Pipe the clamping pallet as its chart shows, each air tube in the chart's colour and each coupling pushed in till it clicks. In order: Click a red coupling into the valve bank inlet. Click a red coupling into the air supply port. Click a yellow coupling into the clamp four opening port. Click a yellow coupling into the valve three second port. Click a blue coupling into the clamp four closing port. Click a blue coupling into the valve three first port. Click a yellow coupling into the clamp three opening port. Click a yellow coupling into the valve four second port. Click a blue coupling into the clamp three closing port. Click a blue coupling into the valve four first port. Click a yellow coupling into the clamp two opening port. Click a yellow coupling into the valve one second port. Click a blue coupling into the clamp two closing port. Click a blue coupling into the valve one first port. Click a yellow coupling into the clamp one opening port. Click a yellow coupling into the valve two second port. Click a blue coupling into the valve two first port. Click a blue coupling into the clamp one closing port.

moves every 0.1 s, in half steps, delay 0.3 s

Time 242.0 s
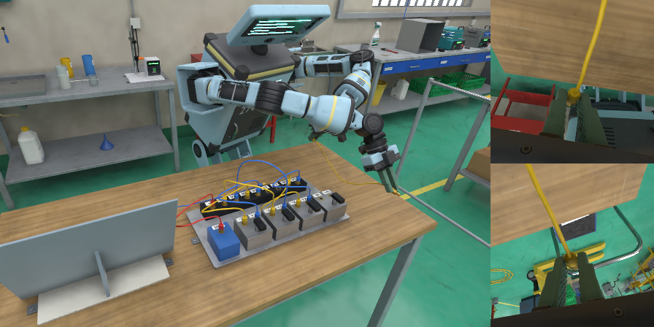C532 R621634441540579454587483547015e523580477 L577643538475583550409497459014e624574576

R468428550519524486500 L556442482483506497500
R465438556521524483500 L570456483481506496500e507476535
R463442559521526483500 L581468485479506496500
R464446561521526485500e463448500 L586482490477506497500
R464448561521526485500 L586492492477506497500
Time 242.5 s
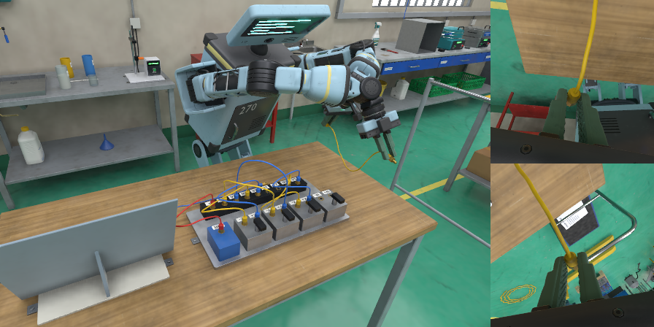C532 R614611451542581458591465524015e516565474 L588624533478589539407493463014e625565582

R464450561519526486500 L588496492479508496500
R463450559519524486500 L586496492479508496500
R463446559521524485500 L586494492476506495500
R464446561521526483500 L588496492476506495500
R464446561519526486500 L586496492477508497500
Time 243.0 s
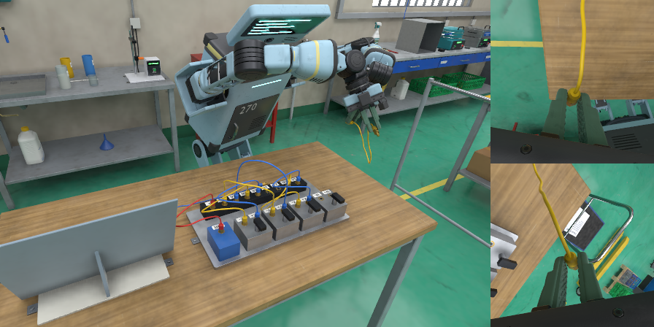C532 R605597468545581463586450494015e505551473 L611621530483596522405489471014e629565594

R464446561521526485500 L588496492477508497500e508508529
R463446559521526485500e474478503 L588494490477506497500
R465446558519524484500e481492496 L584492491479506496500
R471454549516520487500e491500494 L568496494483506495500
R479468535512514491500e493498497 L550498496487504497500
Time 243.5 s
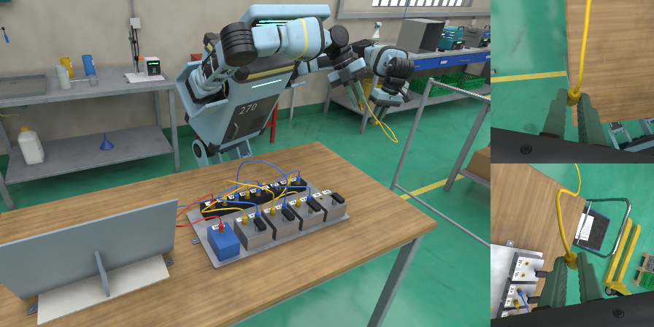C532 R595582484549581468573442464015e496542475 L635619528486599502403487480014e633568603

R489484517 L526498497
R497496505502502500500 L508500498498500498500
hold
hold
hold
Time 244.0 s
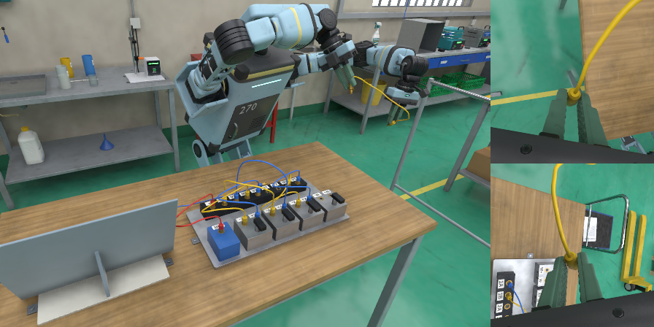C532 R589573494552580470562441449015e493540475 L649618527488599490402487485014e634570606

B499497495
B498491485
B497484474
R493498495 L495498495500500500500 B495478464
B493472455
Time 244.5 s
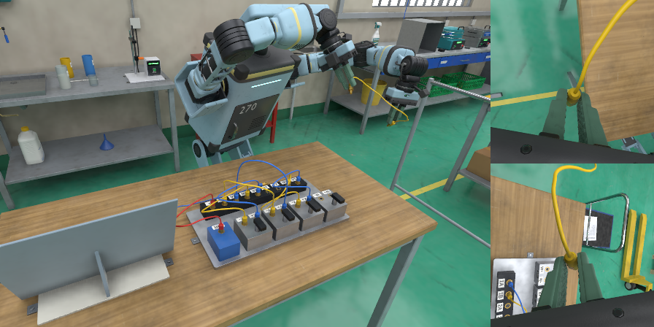C532 R588573493551580469562441448015e493540475 L648619525488599490402487486014e633570605

B492468449
B492467446
B492467444
B492467445
B493470450
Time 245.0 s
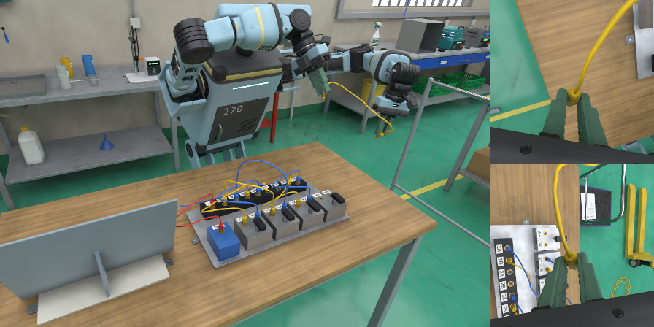C532 R559573474546580462553441439015e466540471 L624618495487599492401487502014e624570580

B494473456
B495478464
B496484473
B498491484
hold
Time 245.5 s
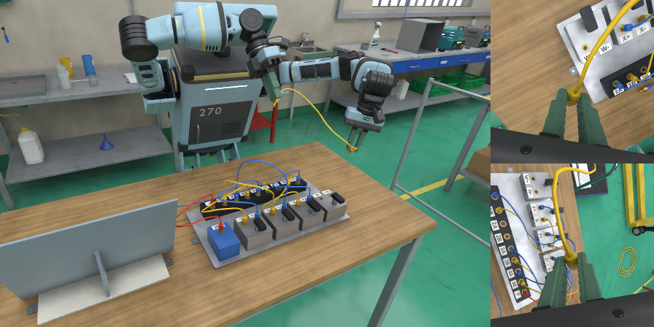C532 R522573456538580454540441430015e429540471 L589618466486599495403487520014e605570548

hold
hold
hold
L498498500
hold
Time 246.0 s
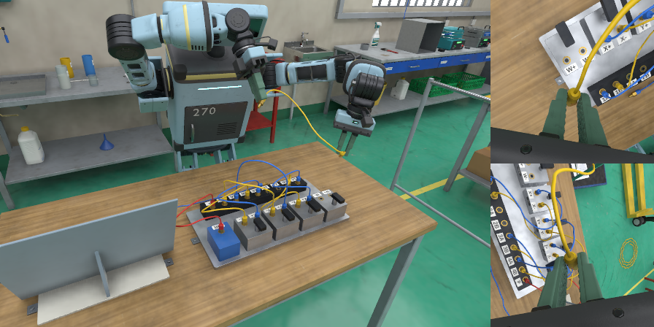C532 R515573454536580452537441429015e419540473 L582618461485599495404487524014e599570540

hold
hold
R503506504503506495500 L498498498496502501500
R506514507506512489500 L493496495490502502500
R510524510509518484500 L490496492484504503500
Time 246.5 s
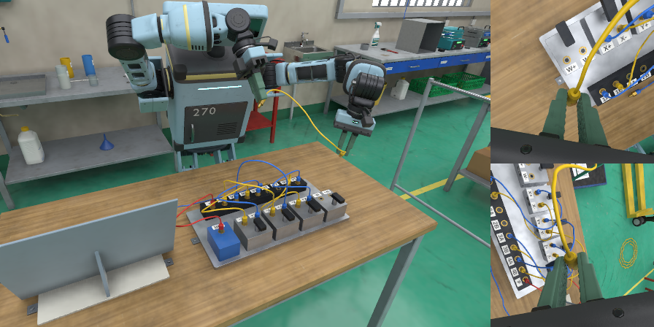C532 R514573454536580452537441429015e419540473 L582618461485599495404487524014e599570540

R513528512512524479500 L488494490481506506500
R515530511514526477500 L487494488479506506500
R513530512514526477500 L487492488479506506500
R513530512512526477500 L487494488478508505500
R513530514514526477500 L485492489478508505500
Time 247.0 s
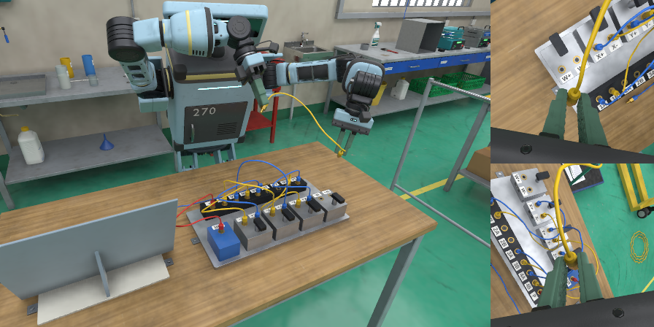C532 R517578456540579452517443420015e419541472 L580617459482597484405487529014e601571543

R513530514514526477500 L488492490479506506500
R513528512514526477500 L488492490479506506500
R513528512514526477500 L487492488479506506500
R513528512512526477500e510504498 L485492489480506504500
R513530512512526477500e512504499 L486494491478506505500
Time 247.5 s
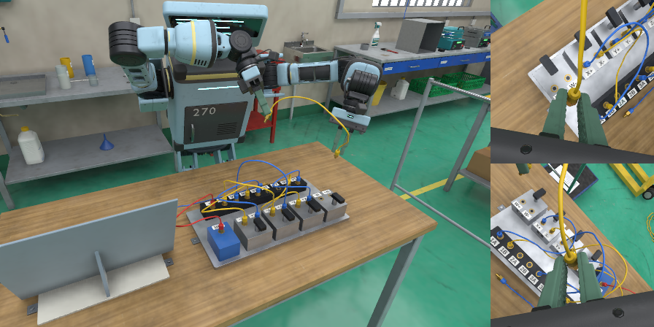C532 R520586459545575451485453413015e420544470 L576615456476591466408489537014e604574549

R513530512514526477500e514508497 L486498491479508506500
R513534512514526477500 L488508492479508506500
R512538510513526475500 L490516490479506506500
R510562510514526477500 L490536492481506506500
R508584509512524479500 L491550494480506504500
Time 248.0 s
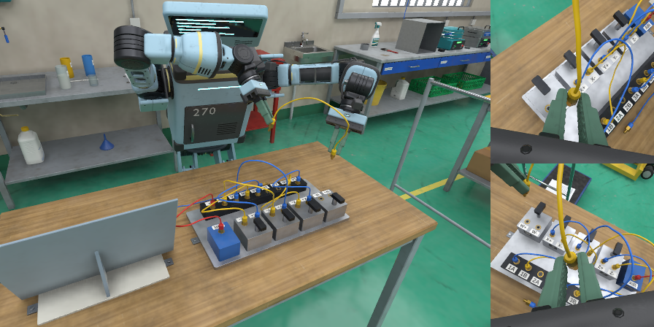C532 R524594462548571449455470416015e424546469 L573614453469582451411493545014e607578554

R505598505508520482500e531548481 L495560495484504503500
R502602502507516484500 L499562496488502502500
R500604502508514488500 L500562498491502504500e504524507
R498608500508512488500 L500564498493502504500
R500608500506512489500e525576483 L500562498492502502500e500514500
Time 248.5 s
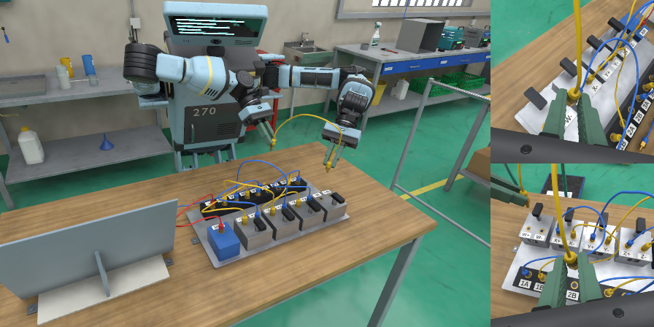C532 R526615464550567445434489426015e430555465 L570626451463571440414497550014e610586559

R500606500506512489500e526576486 L500562498492502502500e500530502
R500584502504510491500e519562492 L500550500492502502500
R500560502503506495500 L500538502496502501500
R500528500501504496500 L500512498
hold
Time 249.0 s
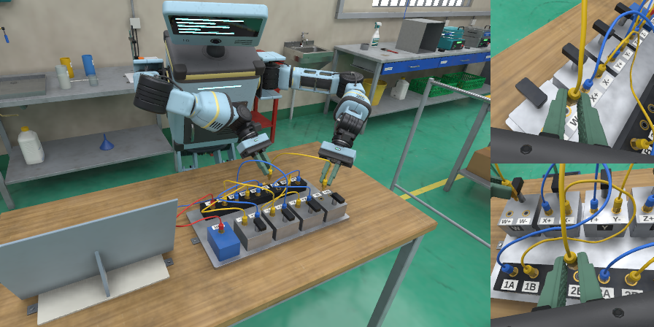C532 R526644464551565443425500434015e437575460 L570643451460566436415499552014e610592560

hold
hold
hold
hold
hold
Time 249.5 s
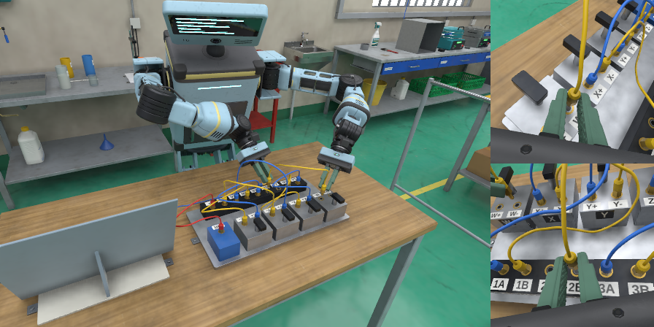C532 R526649464551564442424503436015e439582459 L570646451460565435415500553014e610595560

hold
R502510500500500502500 L500508502498500500500
R504518499 L499516504
R502520502 L500520502
R500514502 L500516500
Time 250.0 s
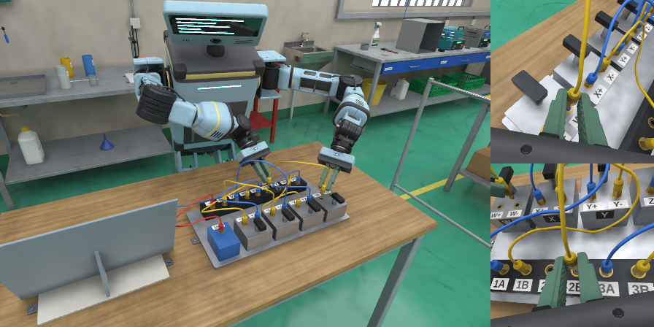C532 R526649464551564442424503436015e439582459 L570646451460565435415500553014e610595560

R500514500 L500516500
R500516500 L500516500
R500520500e506508501 L500520500
R500526500502500502500 L500526500
R500532500 L500534500504500499500
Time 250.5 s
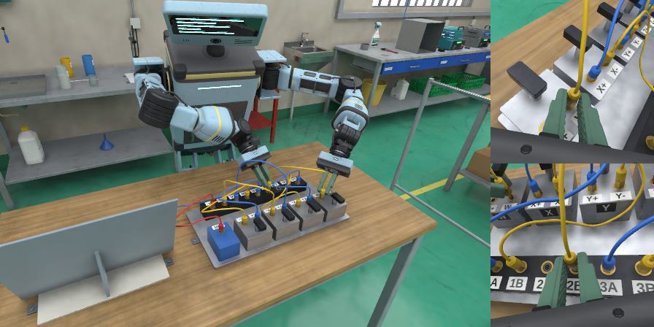C532 R526654464550565443423502436015e440585459 L570651451460564435415500553014e610597560

R500534500505500505500 L500536500505500497500
L500536500
R500522500507498505500 L500526500
R500512500505498503500 L500512500506502501500
R500500500 L500502500504502501500
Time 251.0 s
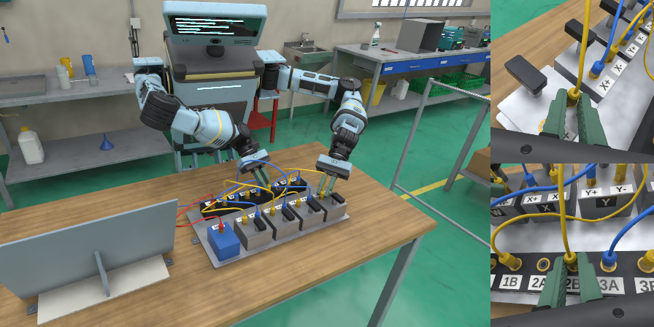C532 R526657464550564441423502436015e441588460 L570654451460563434415501552014e610599560

R500498500502500502500 L500498500
hold
hold
hold
hold
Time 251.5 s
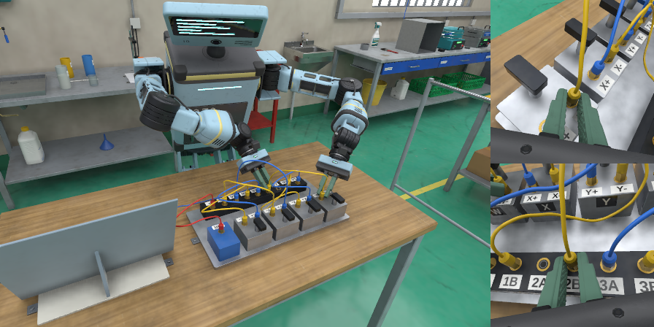C532 R526657464550565442424502436015e441587459 L570653451459564435415500553014e610599560

R500498500500500500511 L500498502500500500511
hold
hold
L500502500
R498490502 L501492504
R495468505e496472501 L504472509
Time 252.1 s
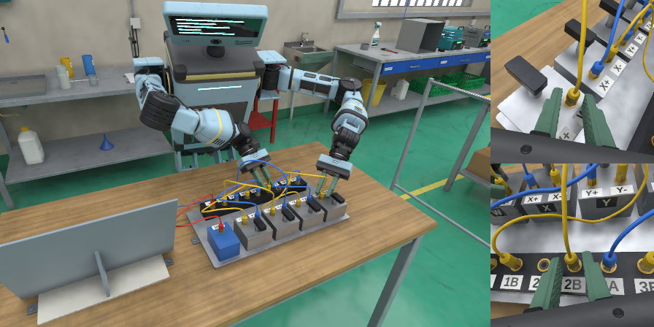C532 R526656464550565442424502436026e441587459 L570653451459564435415500553025e610599560

R490440510e488454501 L510446518
R485414515e480442502 L516422525
R485400517e477432505 L519408531
R483398518e475428509 L517408533e506466540
R483400518e472432512 L511414543505502495500e500478520
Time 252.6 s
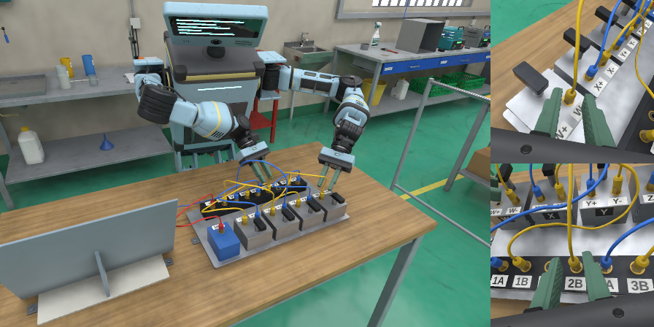C532 R525647466550565442423502436026e439582459 L572645454459564435415500553025e611597563

R485394517e470428514 L503418554512506487500e503464536
R470408510501498506500 L496444568519506482500
R447424501503492514500 L490458571522508477500
R425454485504486520500 L487466572523510475500
R410496472505484525500e399488495 L484472571523510475500
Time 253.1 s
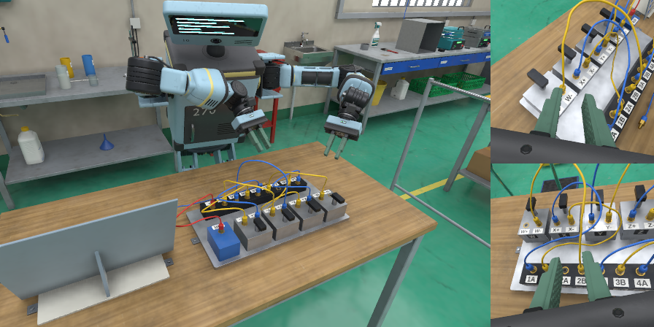C532 R520619471550565443424502435026e432563462 L575622466462570439416502555025e613588573

R403520465506482529500e399502497 L484474571525510474500
R402526463505480532500e400508501 L484474571525510474500
R402528463505480534500 L481474565525510474500
R402528463507480533500 L477476558525508474500
R404526463507480531500 L471480549525508474500
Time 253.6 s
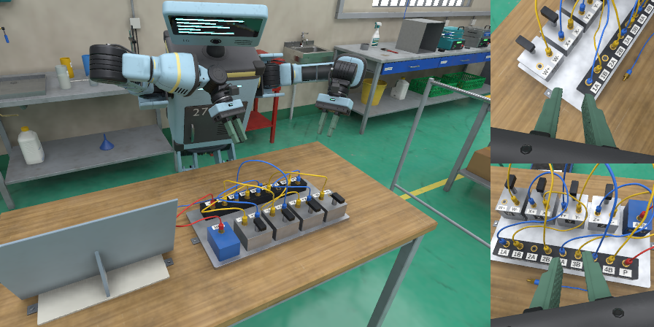C532 R498614465542577452435489425026e408556462 L571613485476588459422508563025e612582578

R402528463507480531500e424520516 L466484542525510474500
R405526465505480532500e433512520 L460488533525510474500
R409524466505482532500 L454492522523510475500e476450436
R416526469507482531500 L447496511524510477500e465446421
R420526468507480531500 L443500500525510474500e456448407
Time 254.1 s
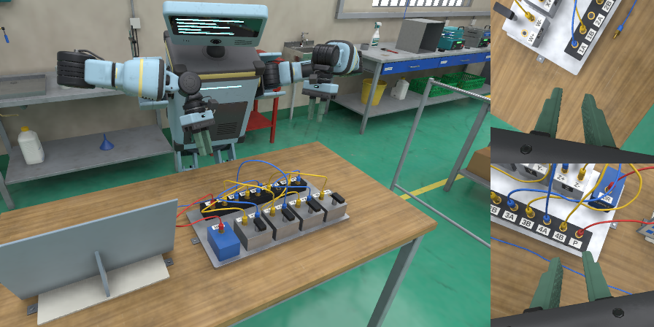C532 R472621456526590464455478413026e384562465 L564607499496598480430511571025e610574572

R422528469505480532500 L434506487525510474500e446452397
R427526472505480532500 L427512474524508477500e430458388
R433526475505480532500 L421516465524508477500e413460386
R442526475505480532500 L420516460522510477500e394452395
R446528477507480531500 L419520456522510477500e384458404
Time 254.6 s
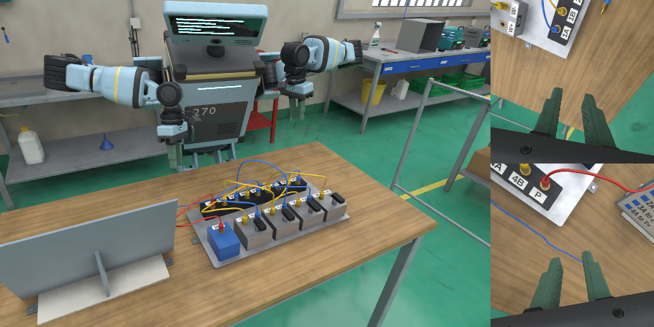C532 R449628448505596472479473406026e371565469 L548607500519598502440510579025e600560550

R451528482507480531500 L422528457522508477500e376468414
R458526484505482532500 L431544463520508477500e382490423
R464526485505480532500 L445564471516508480500e393502437
R468526484505480532500 L463582481513506485500e422522449
R468526486505480532500 L484594491510504490500e452542457
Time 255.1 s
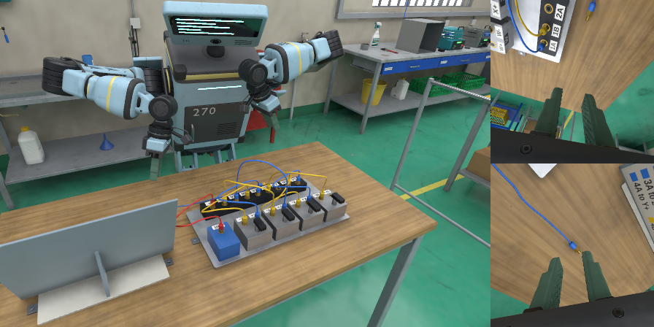C532 R434636442482595476505476403026e370568469 L527613489541589519448505585025e571550523

R470528486505480532500 L497600496507504492500e474554463
R473534487507482531500 L502598500505504495500e481556467
R477548488507480531500 L500600500507502494500e479562468
R482564492504480530500 L500600500507502492500e475566468
R489568494503482526500 L500588500505502495500
